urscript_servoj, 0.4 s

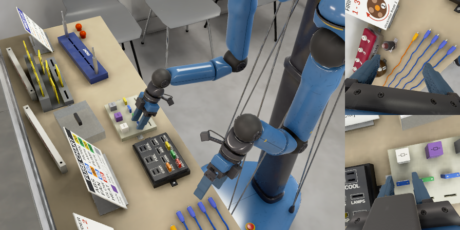R joints 4 -10 108 2 -69 -4, 477 -236 50, 48 0 -88, -1 -100 0, 42. L joints 8 -1 139 0 -108 102, 459 270 256, 50 7 -87, -81 -33 -49, 94. Torso joints 718. Base. Camera 846 779 1216, -32 -61 -72, -89 45 1
servoj([0.0672, -0.1822, 1.8917, 0.0322, -1.2120, -0.0652]) # right
rq_move(142) # right
servoj([0.1483, -0.0193, 2.4227, 0.0073, -1.8787, 1.7791]) # left
rq_move(0) # left
set_torso([0.718])
set_base([0.000, 0.000, 0.0000])

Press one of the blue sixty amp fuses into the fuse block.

servoj([0.0633, -0.1837, 1.8648, 0.0276, -1.1828, -0.0608]) # right
rq_move(202) # right
set_base([0.000, 0.000, 0.0003])
